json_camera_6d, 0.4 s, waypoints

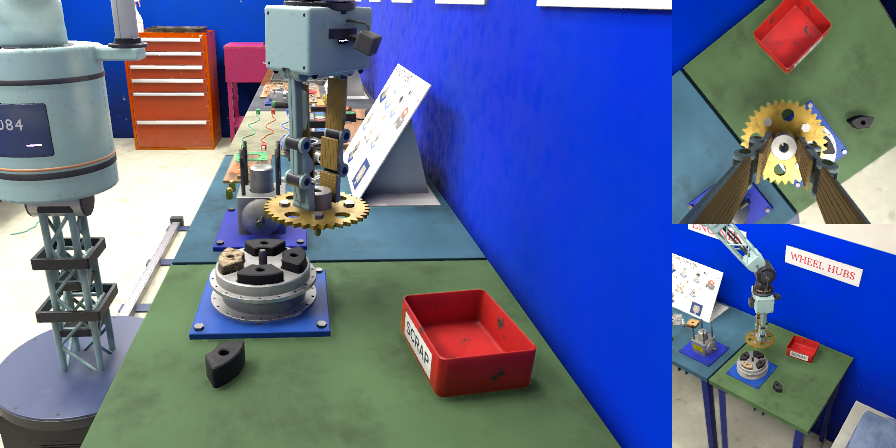R -26 -51 796, -3 93 38, -67 27 -70, 40. Camera 425, 1 -93 -37
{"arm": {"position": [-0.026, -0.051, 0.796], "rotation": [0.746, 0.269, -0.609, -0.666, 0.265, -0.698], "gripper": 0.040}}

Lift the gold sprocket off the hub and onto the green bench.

{"arm": {"position": [0.065, 0.007, 0.840], "rotation": [0.747, 0.251, -0.616, -0.665, 0.272, -0.695], "gripper": 0.032}}
